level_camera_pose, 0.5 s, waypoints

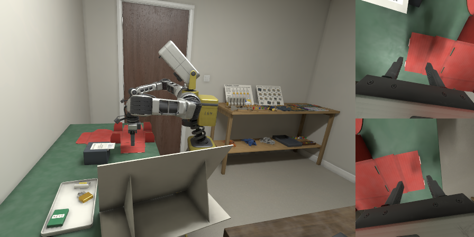R -335 448 1499, 1 100 -6, -21 7 98, 60. L -235 449 1036, -1 100 6, -21 -7 98, 60. Base. Camera 517, 2 28 96, 100 -6 0
R416612625501600494479507598060 L441612509499600506479493598060 B500500500

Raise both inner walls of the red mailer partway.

R416626624 L441626510
